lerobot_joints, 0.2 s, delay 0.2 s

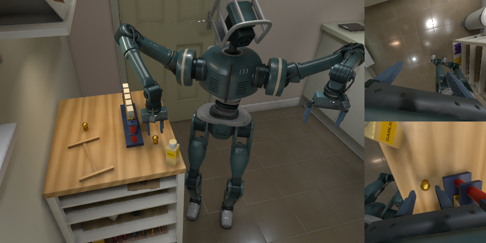R joints -24 128 13 130 -70 58 19, 335 -298 1053, -1 0 -100, 45 -89 0, 49. L joints 14 116 5 119 122 -94 28, 309 382 1209, 0 0 -100, 0 -100 0, 110. Torso joints 471. Base. Camera 1250 3 1845, -78 -15 -61, -20 98 2
{"right_j1.pos": -23.6, "right_j2.pos": 127.9, "right_j3.pos": 12.7, "right_j4.pos": 129.7, "right_j5.pos": -69.8, "right_j6.pos": 57.7, "right_j7.pos": 19.2, "right_grip.pos": 45, "left_j1.pos": 13.7, "left_j2.pos": 116.1, "left_j3.pos": 5.2, "left_j4.pos": 118.7, "left_j5.pos": 121.8, "left_j6.pos": -94.1, "left_j7.pos": 27.9, "left_grip.pos": 100, "t1.pos": 471.4, "forward.pos": 0.0, "left.pos": 0.0, "turn_left.pos": 0.0}

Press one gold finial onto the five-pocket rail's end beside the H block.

{"right_j1.pos": -23.8, "right_j2.pos": 127.7, "right_j3.pos": 12.4, "right_j4.pos": 129.9, "right_j5.pos": -70.4, "right_j6.pos": 57.2, "right_j7.pos": 19.5, "right_grip.pos": 45, "left_j1.pos": 13.7, "left_j2.pos": 116.1, "left_j3.pos": 5.2, "left_j4.pos": 118.7, "left_j5.pos": 121.8, "left_j6.pos": -94.1, "left_j7.pos": 27.9, "left_grip.pos": 100, "t1.pos": 471.4, "forward.pos": 0.0, "left.pos": -0.1, "turn_left.pos": 0.0}
